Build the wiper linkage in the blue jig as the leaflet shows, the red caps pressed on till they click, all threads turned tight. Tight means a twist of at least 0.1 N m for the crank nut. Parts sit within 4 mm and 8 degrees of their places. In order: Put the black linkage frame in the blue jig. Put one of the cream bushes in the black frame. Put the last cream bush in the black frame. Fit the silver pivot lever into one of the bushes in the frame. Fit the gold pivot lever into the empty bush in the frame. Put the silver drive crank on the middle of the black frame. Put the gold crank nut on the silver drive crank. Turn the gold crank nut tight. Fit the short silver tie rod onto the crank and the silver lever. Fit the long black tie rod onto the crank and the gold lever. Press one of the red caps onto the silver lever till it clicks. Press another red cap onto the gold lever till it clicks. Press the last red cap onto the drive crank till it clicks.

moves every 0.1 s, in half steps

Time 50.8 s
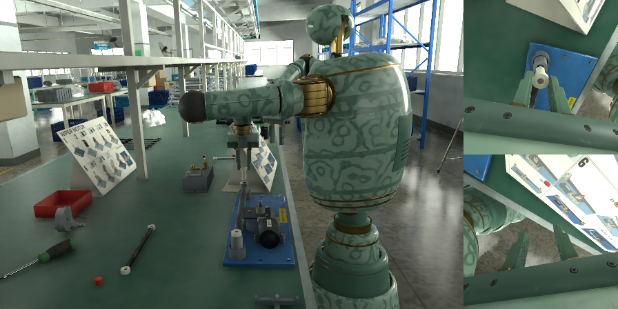C514 R542582615499600500436500577041e584505672 L507593567499600501600501492025e473528503

L500512496
L500510498
L500512500
L500514500
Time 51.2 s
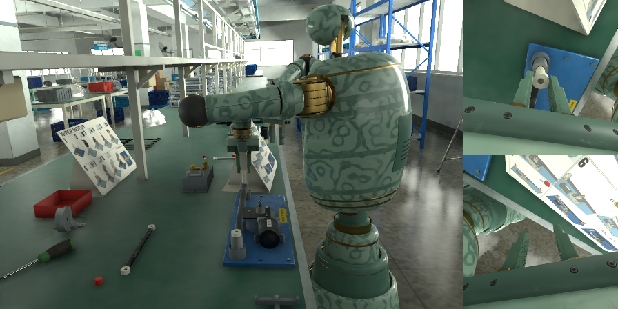C514 R542582615499600500436500577041e584505672 L507596567500600503600500492025e473531502

L500514498
L502516498
L500520498
L500522498
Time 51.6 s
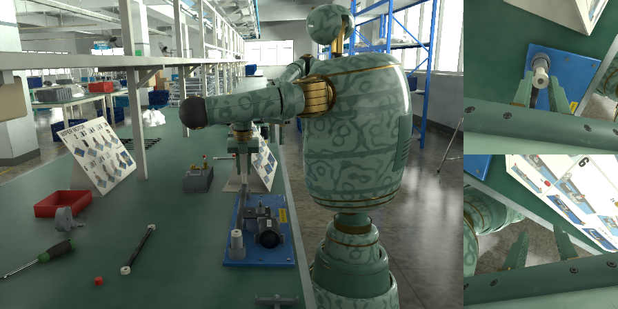C514 R542582615499600500436500577041e584505672 L507597567500600503600501492025e473532502

L500520498
hold
hold
L500526498
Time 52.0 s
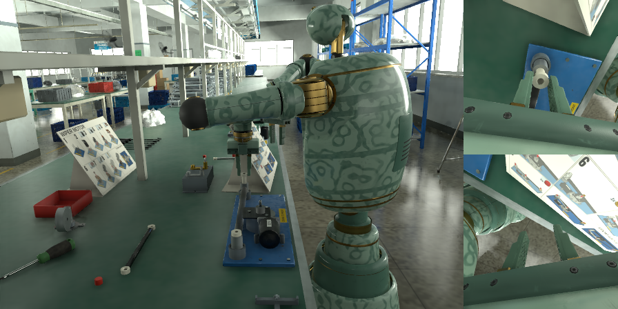C514 R542582615499600500436500577041e584505672 L507598567500600503600501492025e473532502

L500536498
L500544498
L500544496
L500540496
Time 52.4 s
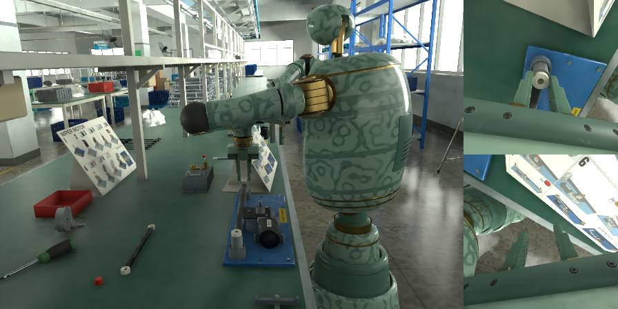C514 R542582615499600500436500577041e584505672 L507603567500600504600501492025e474536502

L500534496
L500528496
L500524498
hold
